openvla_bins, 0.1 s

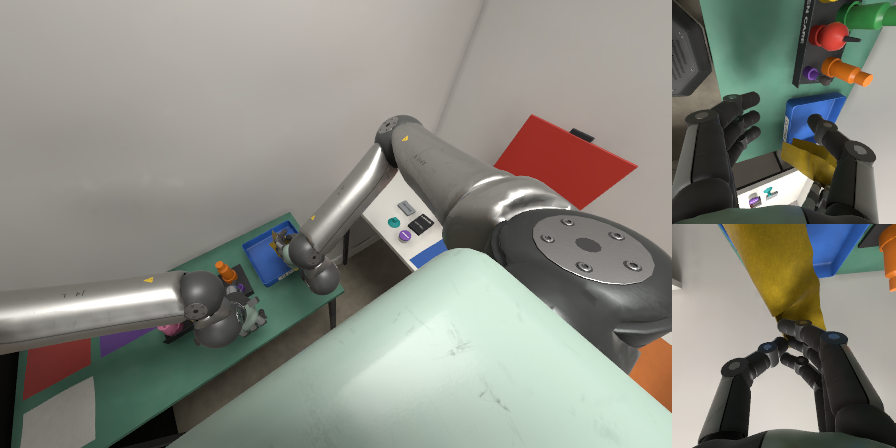R -141 43 716, -48 -31 82, -84 45 -32, 0, tips 0 -4 143, 23 2 144, 0 12 147, -23 1 144. L -241 221 651, -16 19 97, -54 -84 8, 56, tips 0 37 145, 23 -36 147, 0 -36 146, -23 -36 146. Base. Camera 807, 0 -58 -82

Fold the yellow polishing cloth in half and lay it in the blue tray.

128 128 128 128 128 128 1 128 128 128 128 128 128 128 128 128 128 128 128 127 128 128 128 128 128 113 128 128 128 128 128 128 128 128 128 128 128 128 128 128 128
